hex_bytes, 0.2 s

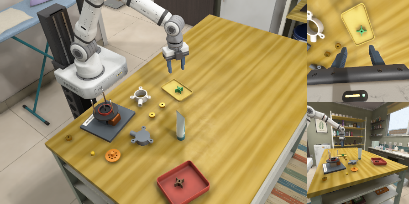R 44 859 1092, 1 100 -3, 94 0 34, 53. Camera 1025, -5 70 71, 100 7 0

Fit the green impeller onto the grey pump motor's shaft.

86B89582580A82681A844
